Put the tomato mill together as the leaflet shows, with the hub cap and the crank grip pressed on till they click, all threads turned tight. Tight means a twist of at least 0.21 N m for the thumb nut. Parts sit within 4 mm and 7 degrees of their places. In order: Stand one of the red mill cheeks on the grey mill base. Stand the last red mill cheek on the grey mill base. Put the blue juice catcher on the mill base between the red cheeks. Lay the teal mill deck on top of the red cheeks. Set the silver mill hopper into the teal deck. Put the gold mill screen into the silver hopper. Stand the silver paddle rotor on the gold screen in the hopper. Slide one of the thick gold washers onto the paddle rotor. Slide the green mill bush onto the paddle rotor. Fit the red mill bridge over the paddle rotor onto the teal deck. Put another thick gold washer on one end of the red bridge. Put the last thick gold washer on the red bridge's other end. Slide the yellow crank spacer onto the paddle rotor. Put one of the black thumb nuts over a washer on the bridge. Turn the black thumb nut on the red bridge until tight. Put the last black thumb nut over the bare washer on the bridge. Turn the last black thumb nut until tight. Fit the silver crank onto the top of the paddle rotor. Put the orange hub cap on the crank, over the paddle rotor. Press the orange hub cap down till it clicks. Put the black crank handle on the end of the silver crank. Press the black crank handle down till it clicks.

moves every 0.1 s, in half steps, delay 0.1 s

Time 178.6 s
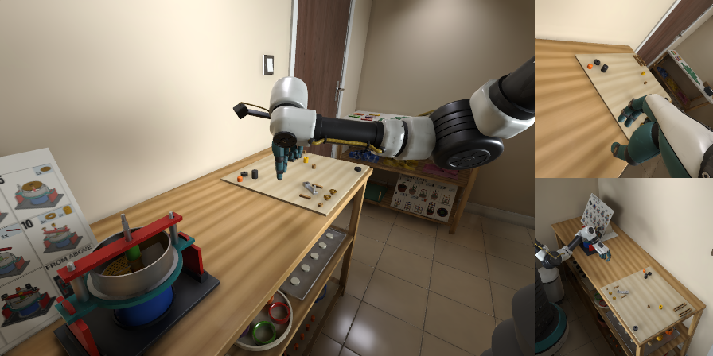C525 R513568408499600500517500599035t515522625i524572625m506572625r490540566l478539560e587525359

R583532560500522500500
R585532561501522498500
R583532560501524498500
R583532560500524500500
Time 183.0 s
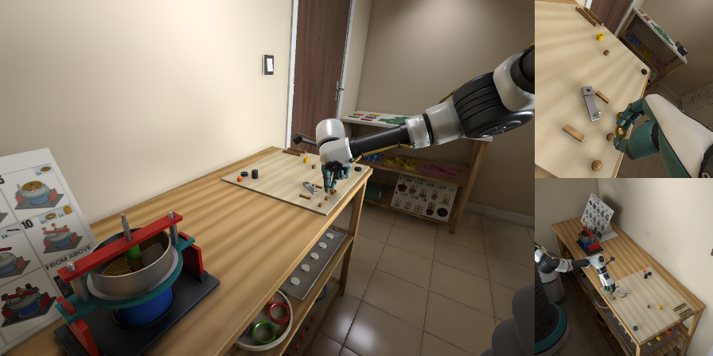C525 R551591435500600500550500586017t515532625i523564626m506563625r490540560l479540554e600516367

hold
Rr500501498l500501498
R492484492500498500500
R479464482500494500500
R458448467500488500500r499501499l500501499
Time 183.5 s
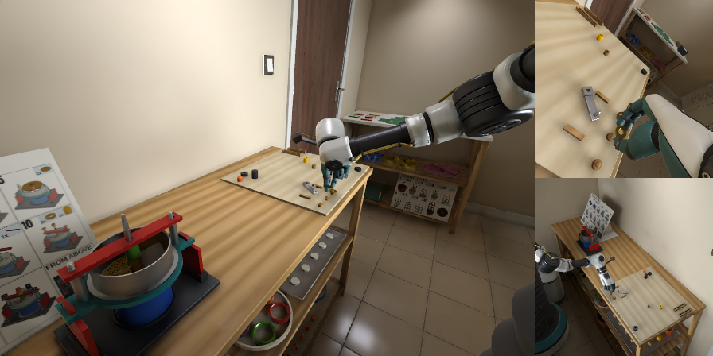C525 R549590435500600500550500587017t515532625i523564626m506563625r491541558l479540552e601514368

R439444450500480500500
R426444440500476500500
R420448437500476500500t501509497r500502499
R418452437498476499500t501511497m500496498
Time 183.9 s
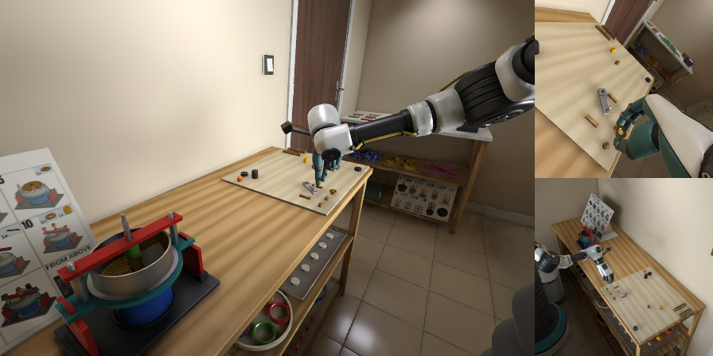C525 R536579425500600500537500593017t515532625i523564626m506563625r490541557l478541551e600513369

R418454437498474499500i499494498
R420454437500474500500
R421452435500474500500
R419452435500476500500
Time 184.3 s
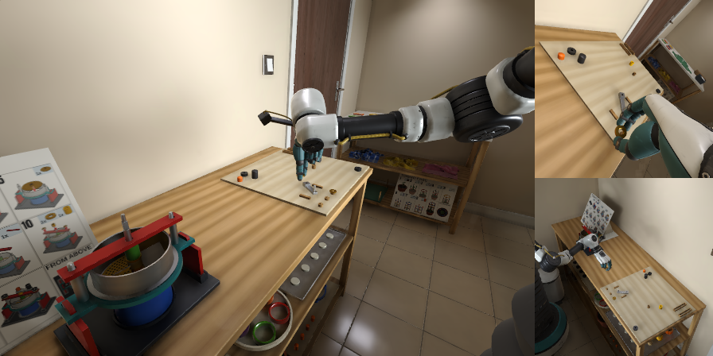C525 R520570412500600500519500598016t515532624i523564625m506563625r490543556l478541551e592522363

R420452437500476500500
R418452437500474500500
R418452437500474500500
R421454435499474502500
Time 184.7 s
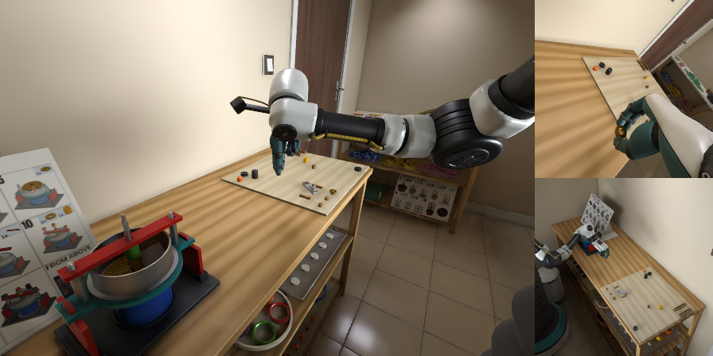C525 R503560399500600500501500600016t515532624i523564625m506563625r490543556l478541551e577530352

R422456434499474502500
R423458432500474500500
R422460427500472500500
R425464426502470501500
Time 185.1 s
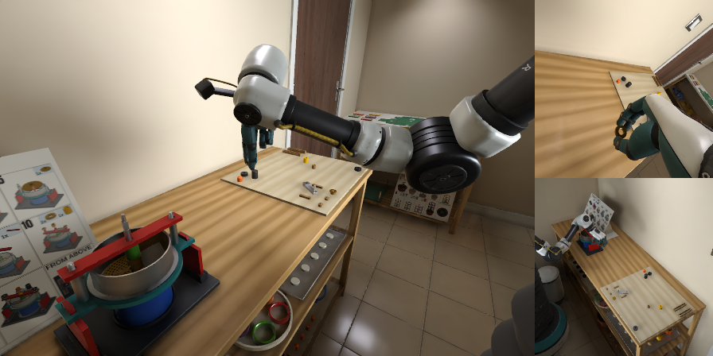C525 R486552385500600499482501598016t515532624i523564625m506563625r490543556l478541551e561533339

R426468424500468500500
R427470421499468502500
R430472420499468502500
R433476417499466502500
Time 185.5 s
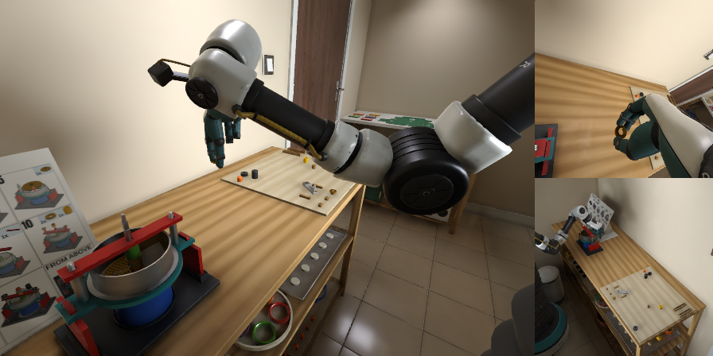C525 R470546370500600499460500592016t515532624i523564625m506563625r490543556l478541551e548533325

R432478414499464502500
R436484411499462502500
R438488410500462500500
R444494413500462500500
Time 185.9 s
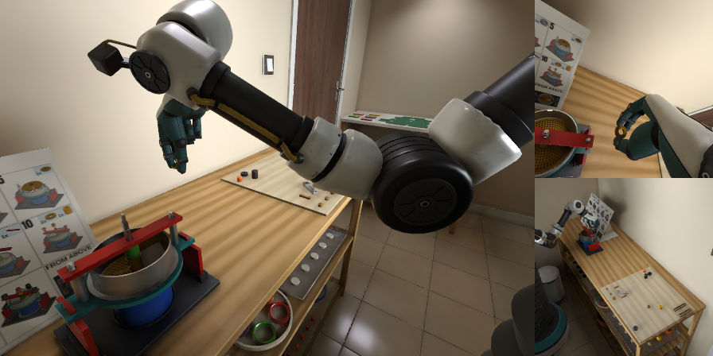C525 R456542352500600499438501578016t515532624i523564625m506563625r490543556l478541551e539530312

R445496411499462502500
R447496410499462502500
R447496410499462502500
R448504412499464502500
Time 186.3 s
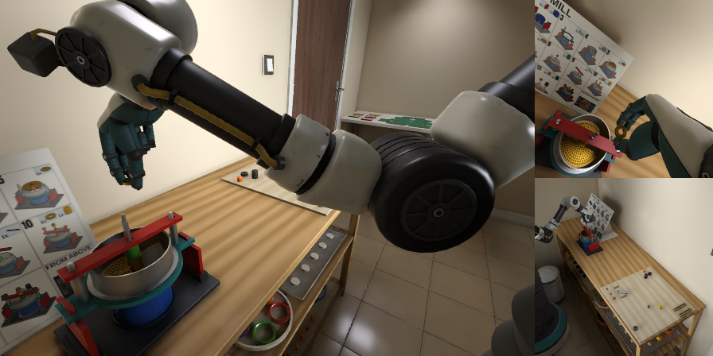C525 R444542334500600499419501558016t515532624i523564625m506563625r490543556l478541551e533526301

R449518415499464502500
R458534430499470502500
R469550450499478502500
R484560471500488500500
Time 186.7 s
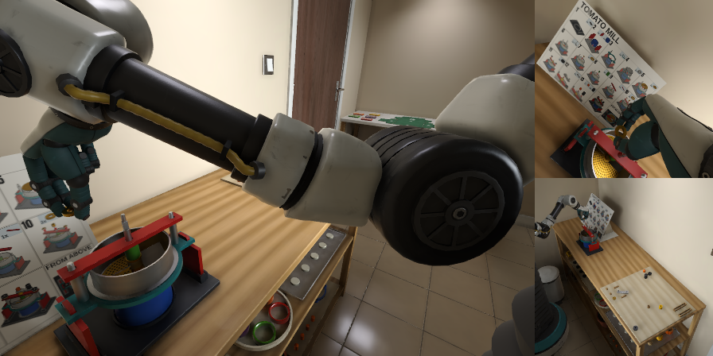C525 R434547318500600499407500538016t515532624i523564625m506563625r490543556l478541551e531523295

R495560487
R501544494
R503520497499500502500
hold
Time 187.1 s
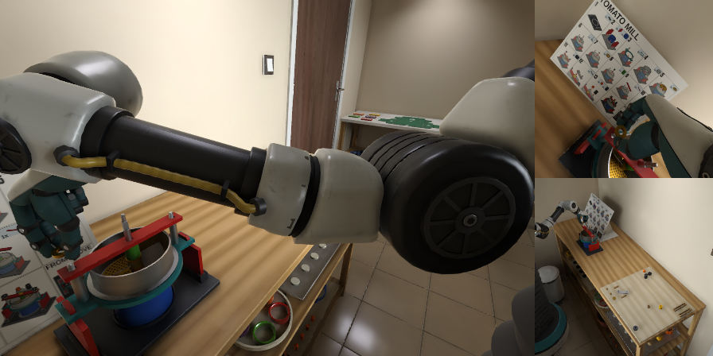C525 R432559316500600499406501534016t515532624i523564625m506563625r490543556l478541551e532524295

R503496499
hold
hold
hold
R503496499
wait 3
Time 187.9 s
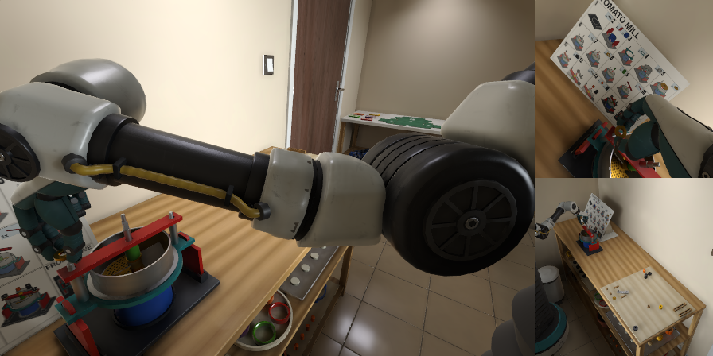C525 R432559316500600498406500534016t515532624i523564625m506563625r490543556l478541551e533524295

R505502498501500503500
R505508498
R505512498
R501510498
R501512498
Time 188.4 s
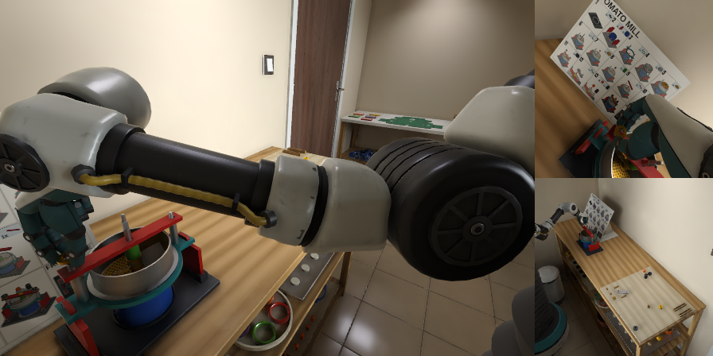C525 R433561316499600499406499534016t515532624i523564625m506563625r490543556l478541551e534526295

R501510498
R503506499
hold
hold
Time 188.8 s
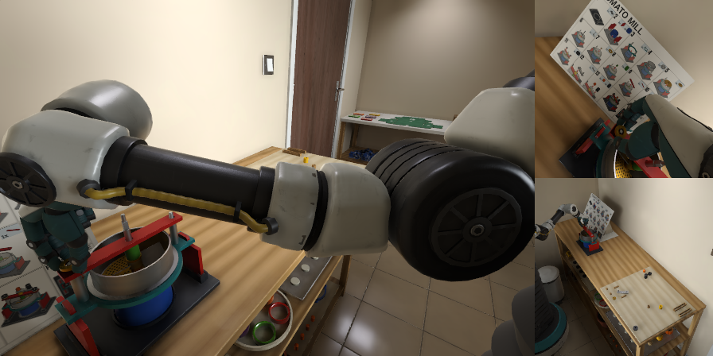C525 R433563316499600499406499534016t515532624i523564625m506563625r490543556l478541551e534526295

hold
hold
R502498496t500505498i500497499m500498499
Rt500501500i500499500m500499500
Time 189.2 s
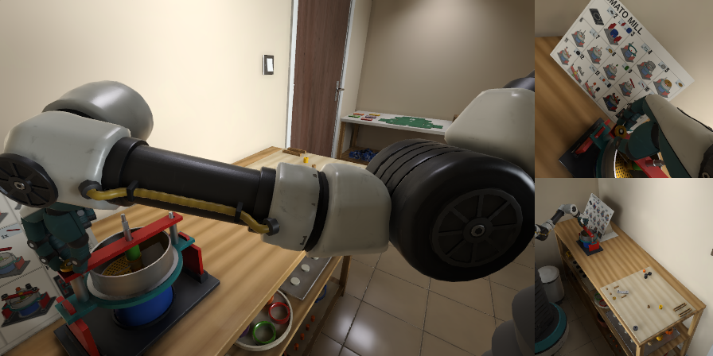C525 R433563316499600499406499534017t515532624i524564625m506563625r490543556l478541551e534526295

Rt500498500i500502500m500502500
Rt500496500i500505500m500504500
R503498499t500492500i500508500m500508500r500499502l500499501
R503492499i500508500r500500504l501497503
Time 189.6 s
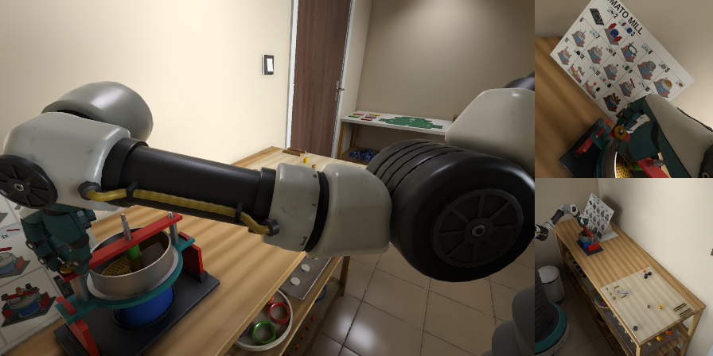C525 R433564316499600499406499534026t515527625i524569625m506567625r490543556l478541551e534526295

R503464499t500496500i500502500m500503500r500499504l500498505
R504432502r500497504l500499503
R515412520500508500500r500498504l500500502
R530410541500518500500t500499500i500501500m500501500r500498503l501500502
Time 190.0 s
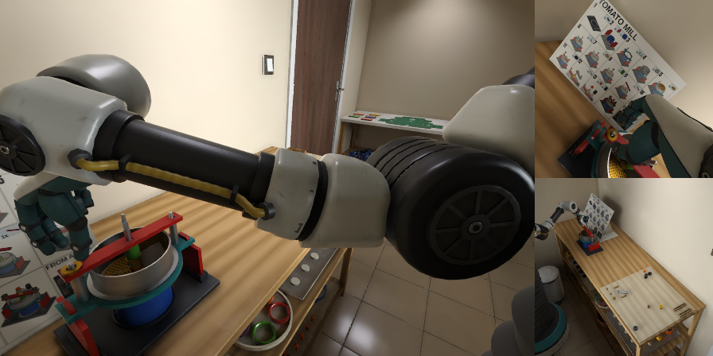C525 R434553318498600499407499536033t515523625i524571625m506571625r490540562l478539556e533525295

R545436567500528500500i500501500r500500502
R557464585500536500500t500499500r500500502l501500502
R563486592501538498500l500500502
R564492595501540498500r500500502
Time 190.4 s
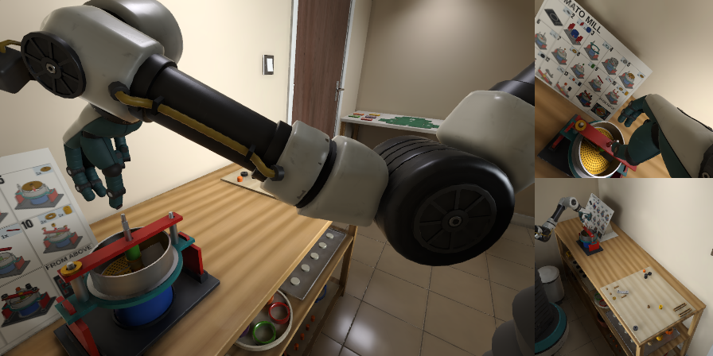C525 R445544335498600499418499557034t515522625i524572625m507572625r490540565l479539558e536528303

R563496592501540498500l500500501
R564498593501540498500l500500501
R567500592503538499500
R568502590503538499500
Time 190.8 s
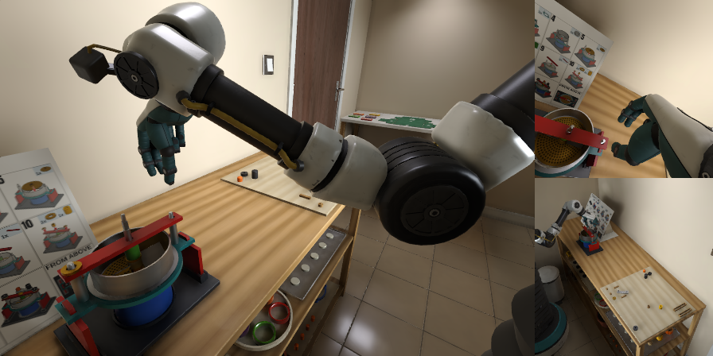C525 R458544355498600500437499578034t515522625i524572625m507572625r490540566l479539559e543532315

R570506589501536498500
R571510587500536500500
R575514584500534500500
R577516583501534498500
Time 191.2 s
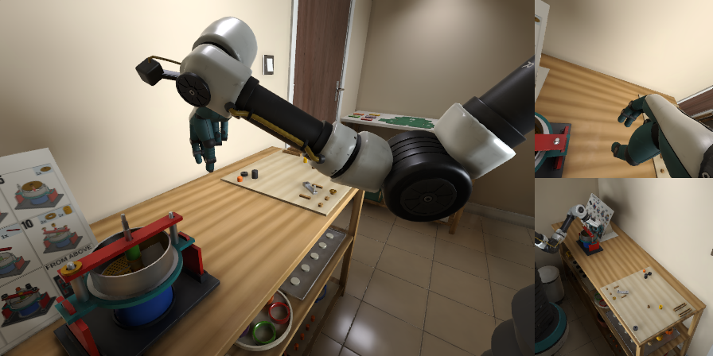C525 R475547376499600500462500593034t515522625i524572625m507572625r490540566l479539560e553534330

R579518580501532498500
R580522578500530500500
R581526574500530500500
R582528572501528498500
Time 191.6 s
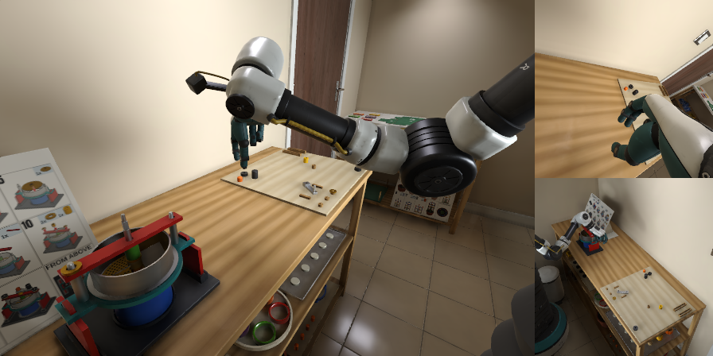C525 R489552390499600500481500598034t515522625i524572625m507572625r490540566l479539560e568532346

R585532571501528498500
R584534569502526501500
R583534566502524501500
R584536567501524498500
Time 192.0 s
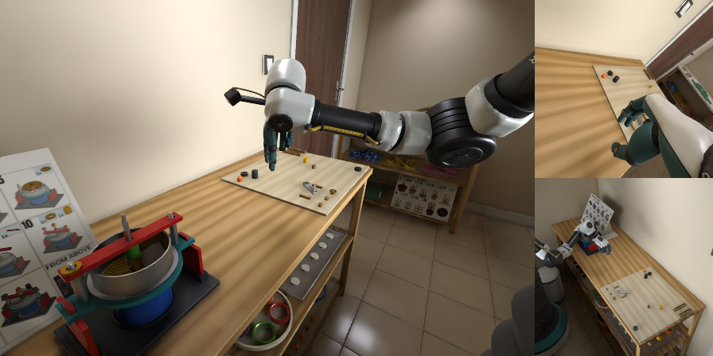C525 R507560405499600501500499600034t515522625i524572625m507572625r490540566l479539560e586524360

R584536567501526498500
R584536567500526500500
R583534566500524500500
R584534567500524500500
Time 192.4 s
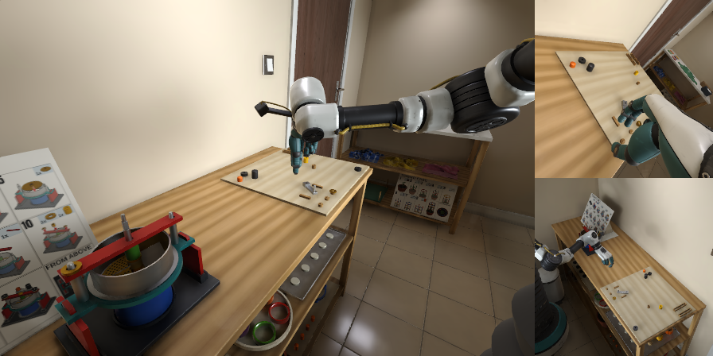C525 R525568419500600500518500598034t515522625i524572625m507572625r490540566l479539560e598511371

R584536567500526500500
R584536567500526500500
R584536567501524498500
R583536566501524498500
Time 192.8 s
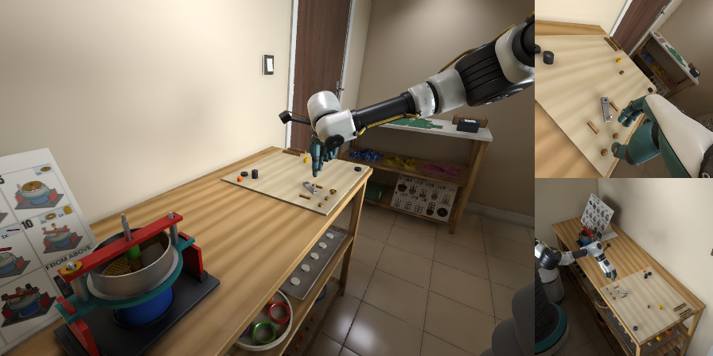C525 R542577434500600500535500594035t515522625i524572625m507572625r490540566l479539560e603502375

R580538561500524500500
R572540555500522500500
R551542537501514498500
R529542519501508498500
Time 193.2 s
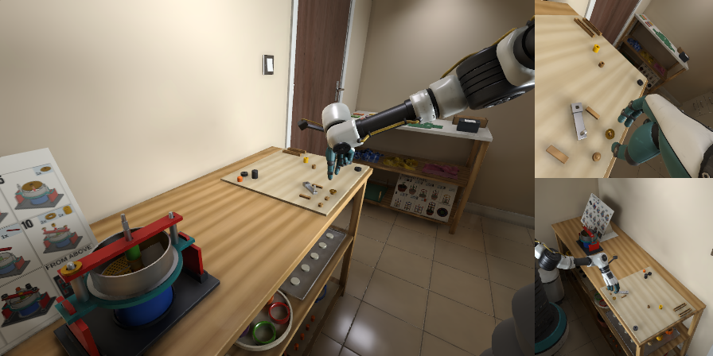C525 R557586445500600500549500587035t515522625i524572625m507572625r490540566l479539560e602507373

R511526505
hold
hold
hold
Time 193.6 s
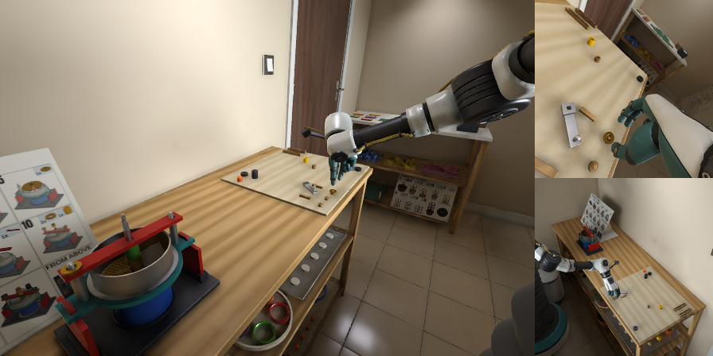C525 R558590446501600500550500587035t515522625i524572625m507572625r490540566l479539560e600511370

hold
R499496497
R499506497502502501500
R497524497
R496536494499502502500
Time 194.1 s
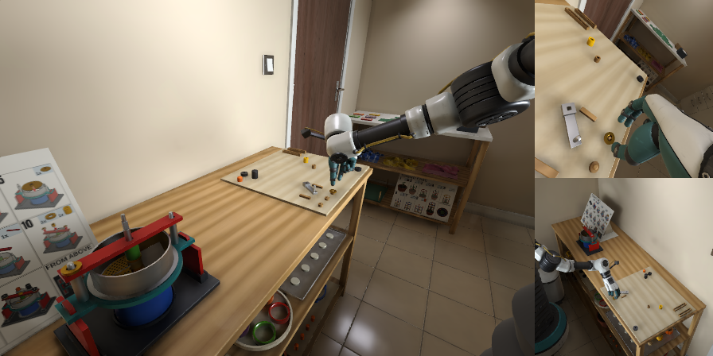C525 R558592447500600500551499586035t515522625i524572625m507572625r490540566l479539560e599514369

R495532496
R499524497
R502520496
R500514496t500506500i500495500m500496500
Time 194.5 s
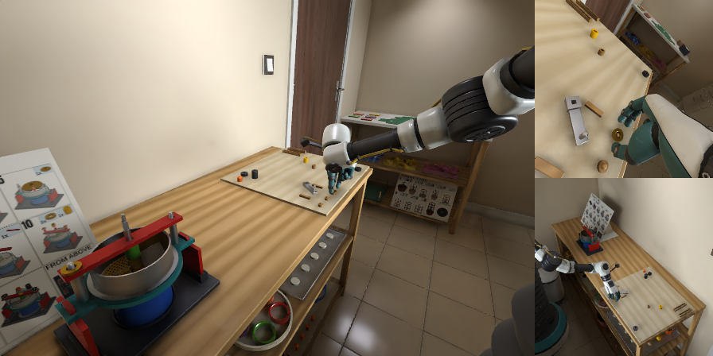C525 R558599446500600500551501586035t515522625i524572625m507572625r490540566l479539560e593519365

R499504497
Ri500495500m500496500
Rt500505500i500495500m500496500
Rt500505500i500495500m500496500
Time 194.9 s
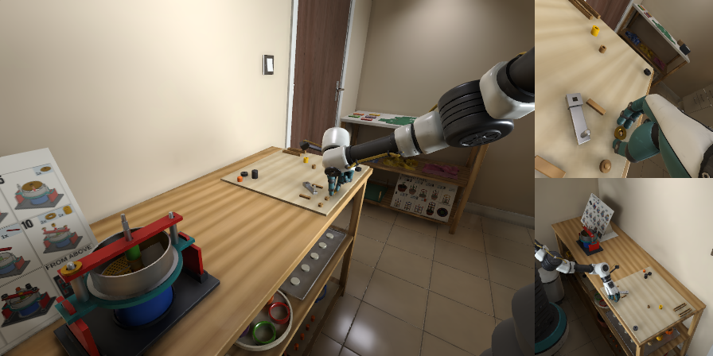C525 R558600446500600500551500586023t515529625i524566625m506567625r490540566l479539560e592520364

Ri500495500m500496500
Rt500499500i500497500m500496501
Ri500500499m500496500
Rt501506498i500498499m500500499
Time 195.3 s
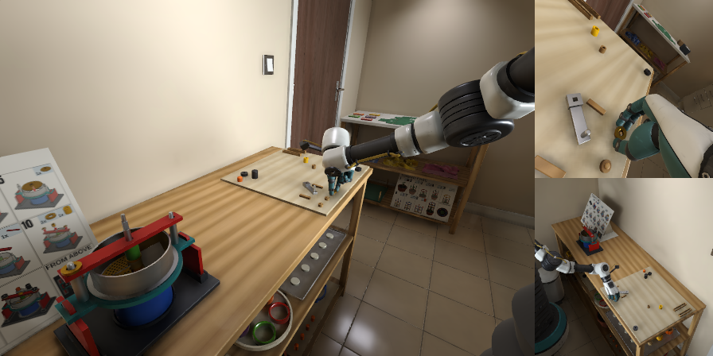C525 R558600446500600500551500586019t515528625i524562625m507562626r490540566l479539560e592520364

Rt501512497i499496499m500500499r500501498l500501498
R500488496t501512497m500499499r500500497l501500497
R501474498t501510498i499495499m500497499r500500497l501501497
R501460498t501508498i499494498r500500497l501501497
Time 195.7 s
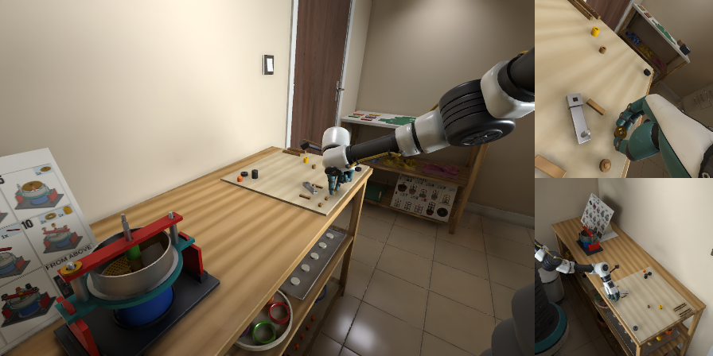C525 R558598446500600500551500586017t515532624i524563626m507564625r490540563l479539557e594519365

R501452498i499493498r500500497
R502460496r500500497l500500498
R499476497r500500497l500500498
hold
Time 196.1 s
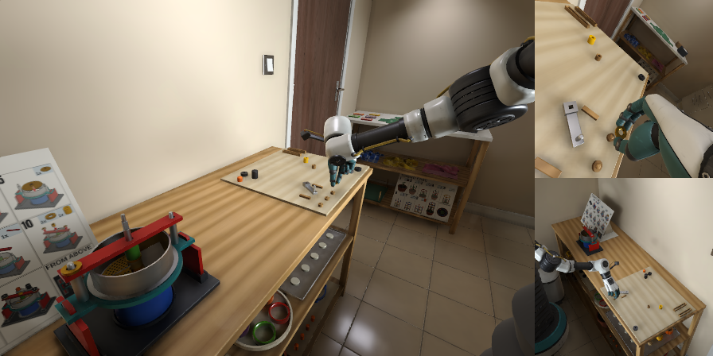C525 R558592446500600500551500586017t515531624i524563625m507564625r490540560l479540554e599513369

R499496497t501509498r500501497l500501498
Rl500501498
R493486491500496500500m499496498
R479466478500490500500t502510497r499501499l500501499
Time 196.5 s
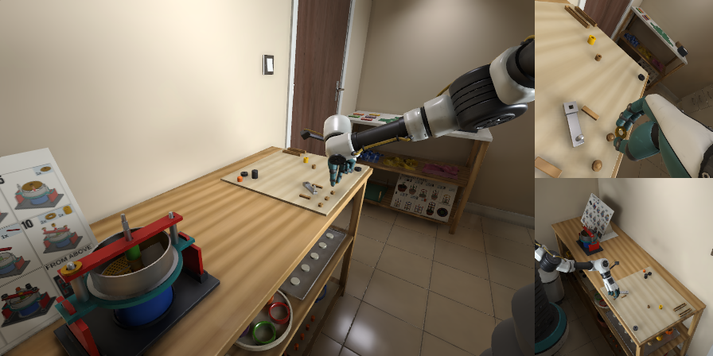C525 R557591446500600500550500586017t514531624i524563625m506563625r491541557l479541552e600512370

R459454458500482500500
R440458437500474500500t502511497i499493498r499501499
R426464424500470500500t501511497i499492498r500502499
R422468423500468500500
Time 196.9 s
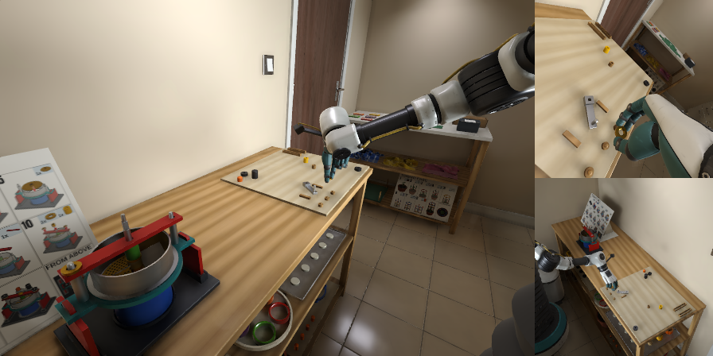C525 R546583435500600500535500594016t515532624i524563626m506563624r490542556l478542551e605506373

R421470425500468500500
R421472425500466500500
R422472423500466500500
R422472423500466500500
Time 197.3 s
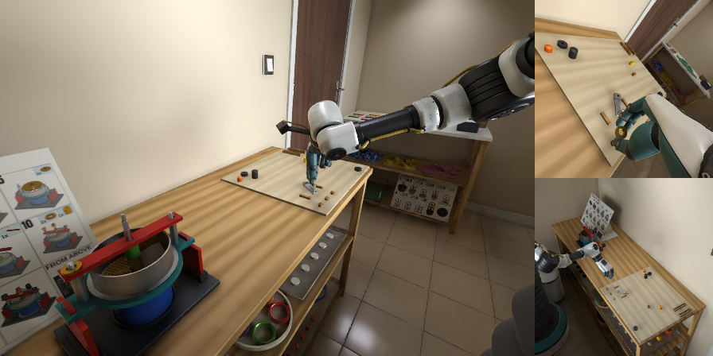C525 R530578419500600501512499599016t515532624i524562626m506563624r490543556l478542551e603511370

R421472425499468502500
R421472425499468502500
R421472425500468500500
R424472424500468500500
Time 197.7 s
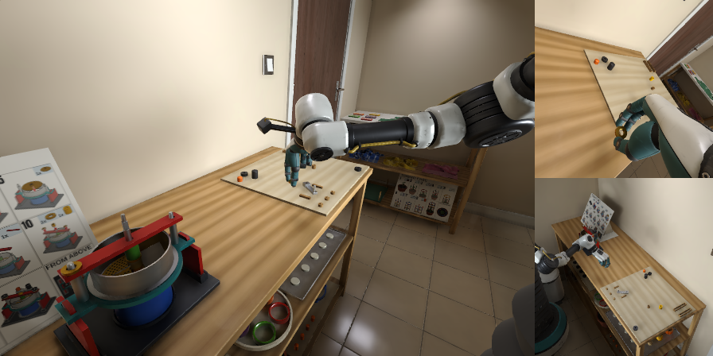C525 R514572404499600501489499599016t515532624i524562626m506563624r490543556l478542551e597523361

R420472422500466500500
R422472423500466500500
R423472426500468500500
R423472426499468502500
